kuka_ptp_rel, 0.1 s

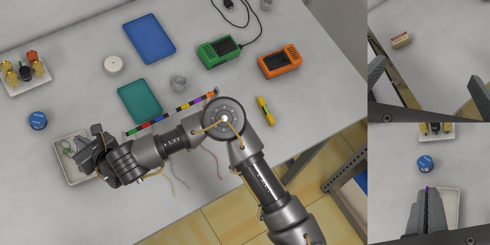R joints 107 -6 -105 96 -63 -38 -9, 606 106 181, 76 28 -59, 34 -94 0, 2. L joints 96 135 -85 132 -42 21 -131, 283 542 204, 80 -29 -52, -54 -72 -43, 110. Torso joints 653. Camera 27 201 1511, 36 -26 -90, -39 -91 10

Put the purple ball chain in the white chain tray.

R: PTP_REL {A1 -0.95, A2 -0.05, A3 -0.76, A4 -1.68, A5 1.70, A6 0.26, A7 -1.99}
R: GRIP(0.0)
L: PTP_REL {A1 0.06, A2 0.01, A3 -0.20, A4 -0.03, A5 0.04, A6 -0.06, A7 -0.14}
SET_torso({t1 0.8})
